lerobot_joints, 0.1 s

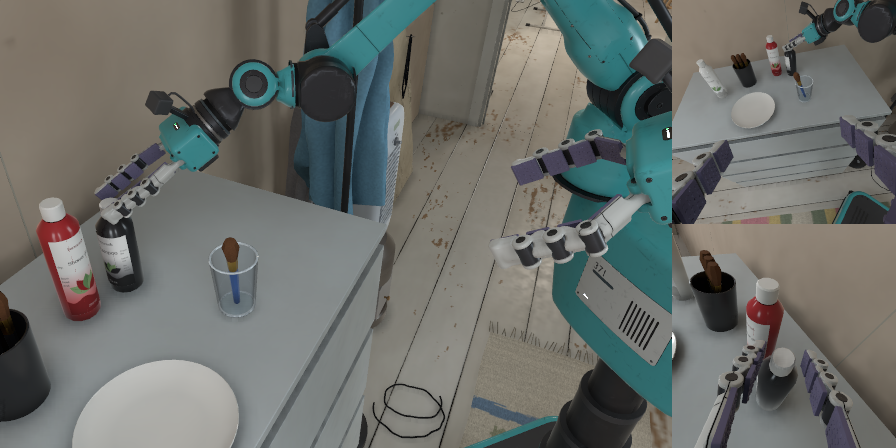R joints 14 47 134 26 37 148, 828 -313 1155, 84 6 -54, 8 -100 0, 44. L joints 13 -11 116 50 64 112, 501 94 1337, 57 -58 -58, -69 -72 4, 116. Torso joints 336. Camera 809 409 1618, -33 -73 -60, -92 38 5
{"right_j1.pos": 14.1, "right_j2.pos": 47.1, "right_j3.pos": 133.9, "right_j4.pos": 26.1, "right_j5.pos": 36.9, "right_j6.pos": 148.0, "right_grip.pos": 38, "left_j1.pos": 12.6, "left_j2.pos": -10.9, "left_j3.pos": 116.4, "left_j4.pos": 50.2, "left_j5.pos": 64.4, "left_j6.pos": 112.5, "left_grip.pos": 100, "t1.pos": 336.2}

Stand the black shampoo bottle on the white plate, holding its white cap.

{"right_j1.pos": 14.1, "right_j2.pos": 47.2, "right_j3.pos": 133.8, "right_j4.pos": 26.1, "right_j5.pos": 37.0, "right_j6.pos": 148.0, "right_grip.pos": 12, "left_j1.pos": 12.6, "left_j2.pos": -10.9, "left_j3.pos": 116.4, "left_j4.pos": 50.2, "left_j5.pos": 64.4, "left_j6.pos": 112.5, "left_grip.pos": 100, "t1.pos": 336.2}
